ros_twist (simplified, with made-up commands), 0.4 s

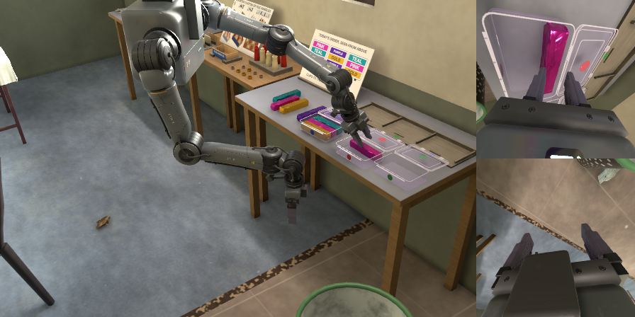R 474 -210 752, 0 0 -100, 0 -100 0, 94. L 705 134 866, 43 18 -88, 63 64 44, 36. Base. Camera 655 -1557 1857, -23 81 -54, 97 23 -6

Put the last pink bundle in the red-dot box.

right_twist: {linear: {x: 0.000, y: 0.000, z: 0.000}, angular: {x: 0.00, y: 0.00, z: 0.00}}
right_gripper: {position: 0.094}
left_twist: {linear: {x: -0.099, y: 0.095, z: 0.062}, angular: {x: -0.10, y: 0.00, z: 0.30}}
left_gripper: {position: 0.041}
cmd_vel: {linear: {x: 0.000, y: 0.000}, angular: {z: 0.000}}
